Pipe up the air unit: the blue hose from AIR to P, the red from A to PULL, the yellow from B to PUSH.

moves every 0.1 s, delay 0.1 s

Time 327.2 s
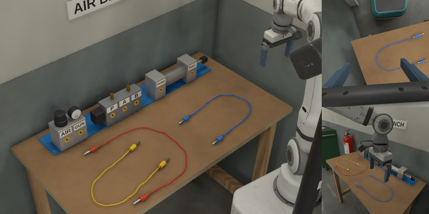C540 R604762627500600499415500447110e611675538

hold
B504500506
B514500520
B525501539
R497501502 B531501552
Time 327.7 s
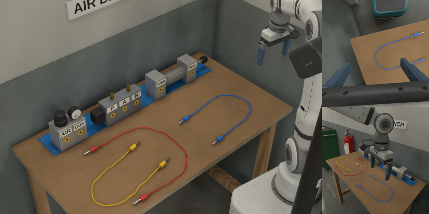C540 R600761629500600500416500446110e609675540

B531501558
R500500499 B523501551
B511502533
hold
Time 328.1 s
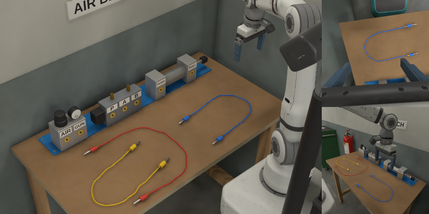C540 R580762636501600499423500436110e599675549

R503499499
hold
hold
hold
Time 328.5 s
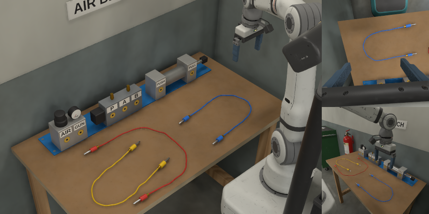C540 R579762636501600499423500436110e598675550

R501499499
hold
hold
hold
hold
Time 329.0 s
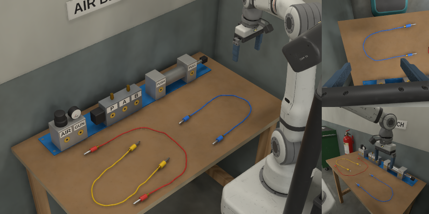C540 R579762636500600499423500436110e598675550

R500501500 B500500500
R500506500e500506500
R500513500e500514500
R500519500e500520500
R500524500e500522501
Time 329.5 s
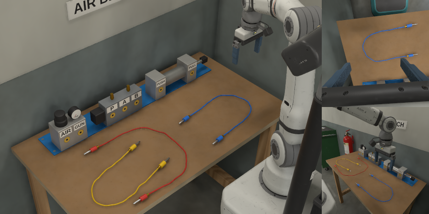C540 R579766636500600499423500436110e598677550

R500527500e500522501
R500525500e500522501
R500521500e500521500
R500519500e500521499
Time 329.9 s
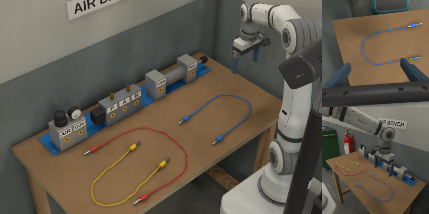C540 R579777636501600499423500436110e598687550

R500520500e500521499
R500520500e500521500
R500521500e500521500
R500520500e500521500
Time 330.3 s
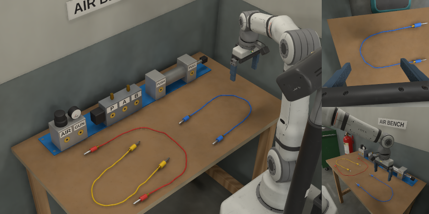C540 R579785636500600499423500436110e598696550

R500521500e500521500
R500520500e500521500
R500520500e500521499
R500516500e500521498
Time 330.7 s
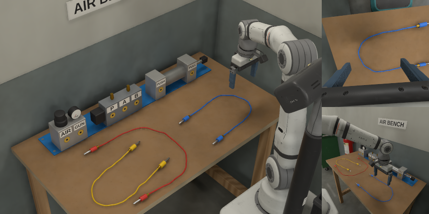C540 R579794636500600499423500436110e598705550

R500510500e501516498
R500504499
hold
hold
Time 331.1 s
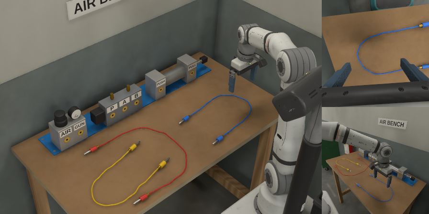C540 R579798636500600499423500436110e598711549

hold
hold
R498502497501495501460
R496503493502489502460
R493504487503482503460
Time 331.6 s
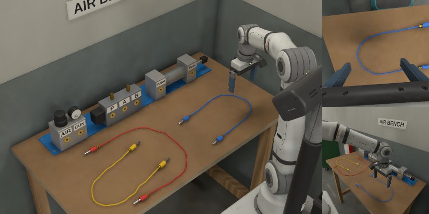C540 R579798636500600500425500434110e598711549

R490505482504476505460
R487507478505470507460
R485508476504467508460
R485508474503466508460
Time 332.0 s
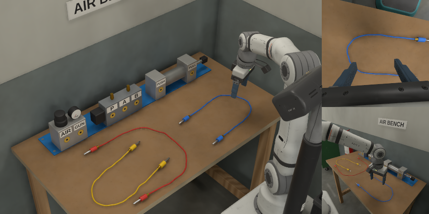C540 R575801628492600504451500413078e600710541

R485508474502466508460
R485507473501466509466
R485508473500466509500
R486508472499465509500
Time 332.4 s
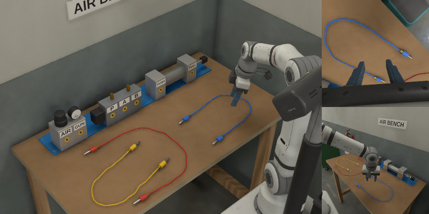C540 R568804617478598500499500400042e601709535

R486508471498465509500
R486508471496465508500
R487510471495467507500
R487518471496472506500
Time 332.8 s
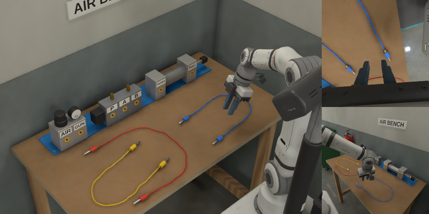C540 R562807605470594484548500412026e601709535

R488526473497479505500
R491525480498488503500
R495518489499495501500
R498509496
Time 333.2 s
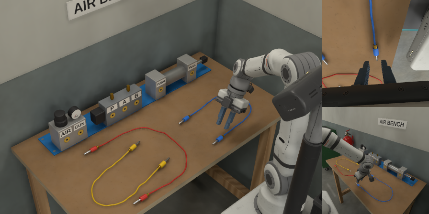C540 R557816594471591470573500432026e599709540

R500503499
hold
R500500500
R500501500
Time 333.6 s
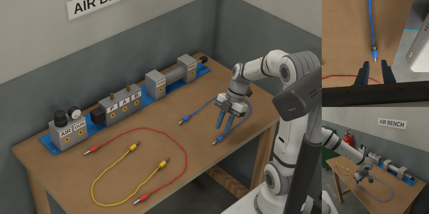C540 R557819593471591469574500433026e598710541

R500508501
R500515501
R499520501499501500500
R500521501
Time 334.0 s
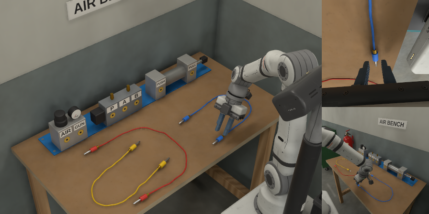C540 R557823593471591469574500432026e598710543

R500518501
R500513500
R500508499
hold
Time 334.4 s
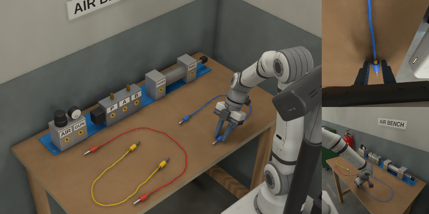C540 R557830594471590469573500432026e596711549

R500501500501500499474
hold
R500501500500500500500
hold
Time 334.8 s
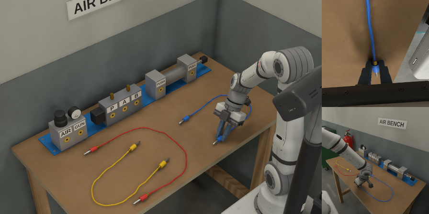C540 R557830593472591469573500432015e595711549

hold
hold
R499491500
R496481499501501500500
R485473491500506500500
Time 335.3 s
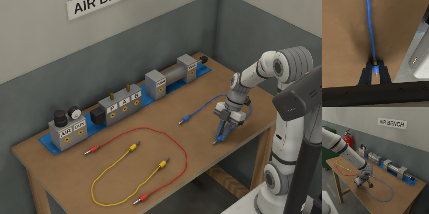C540 R557829594471591469573500432014e596711549

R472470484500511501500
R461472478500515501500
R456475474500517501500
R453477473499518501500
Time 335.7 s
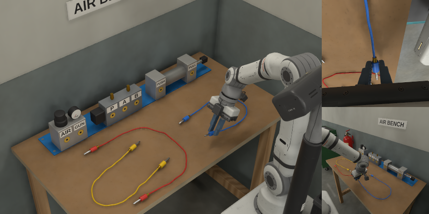C540 R546818588467591474563500422016e599709536

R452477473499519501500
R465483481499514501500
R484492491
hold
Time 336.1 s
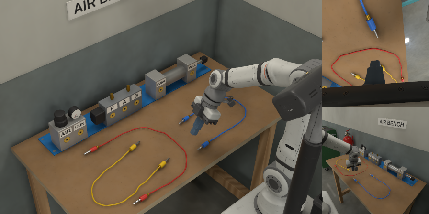C540 R528809577462591483542500409000e604709528

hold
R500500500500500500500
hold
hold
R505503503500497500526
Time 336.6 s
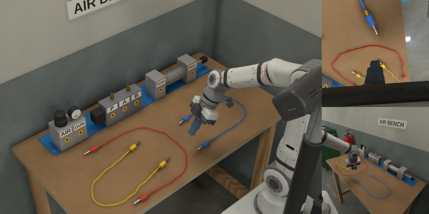C540 R527808577461591483541500409000e604709528

R511507506500493500500
R517512510500488500500
R522516512500484500500
R524517514500482500500
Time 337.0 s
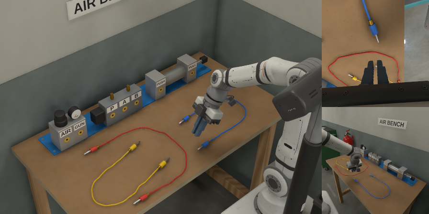C540 R533812580464591478553500415012e602709530

R524516513500483500500
R519513511501486499500
R513509507501491499500
R506504503500495500500
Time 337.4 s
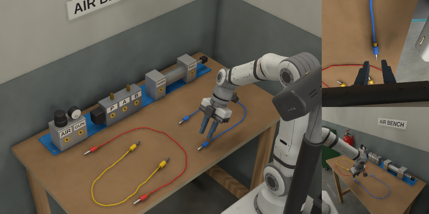C540 R541818585470591470570500429026e598709538

hold
hold
hold
R500508501500502499500
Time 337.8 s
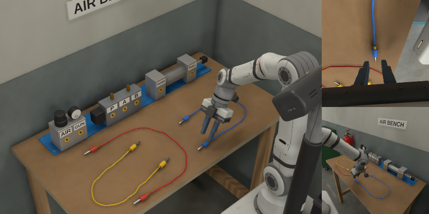C540 R542819585470590469572500431026e597709539

R500516501
R500520501500502500500
R500520500
R500517500
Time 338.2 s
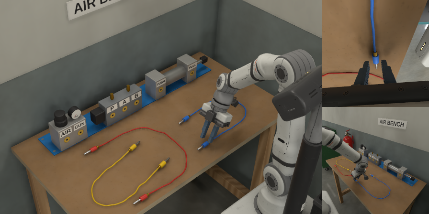C540 R542825586470591470570500429026e595710542

R500514500500501500500
R500508500
hold
hold
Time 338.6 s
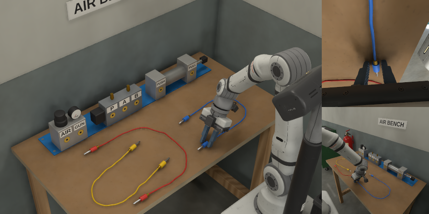C540 R542830586470590470570500428026e593711546

R500500500500500500474
hold
hold
hold
hold
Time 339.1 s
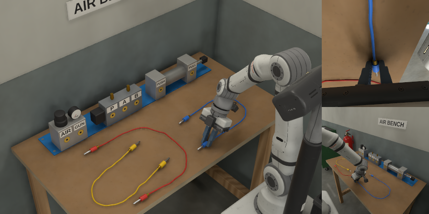C540 R542830586470591470570500428015e593711546

hold
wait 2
R499490500
R497480498500501500500
R487472492501506500500
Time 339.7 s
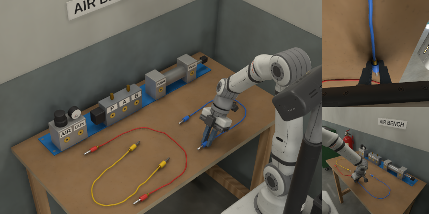C540 R542829586470590470570500428014e593711545

R475469485500511500500
R464469479500515500500
R458472476499518501500
R455473474499519501500
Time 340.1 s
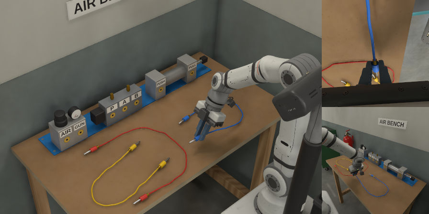C540 R533817580466591476559500419014e599709534

R455473474499519501500
R456473474499519501500
R456473475499520501500
R455473475500520501500
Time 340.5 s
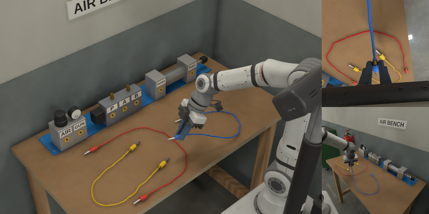C540 R514805570461591486534500406014e603709529

R455474475500519500500
R455475475499519500500
R454476477499520501500
R451480480499521501500
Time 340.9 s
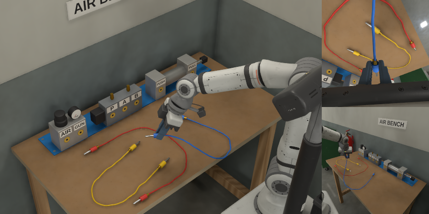C540 R495794559459591498506501400014e601709530

R448485484499522501500
R445492488499522500500
R445496492500522500500
R444501495500522501500
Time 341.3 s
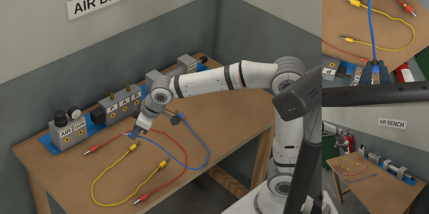C540 R473788552460591511475500403014e586710532

R445505497500522501500
R448514501500521501500
R452524506500520501500
R460535511499517501500
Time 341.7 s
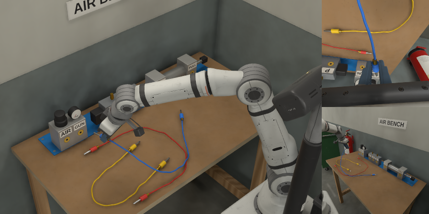C540 R450790551465591523446501416014e562718532

R468542514499514501500
R473542517500510501500
R476539519500508500500
R478532520500506500500
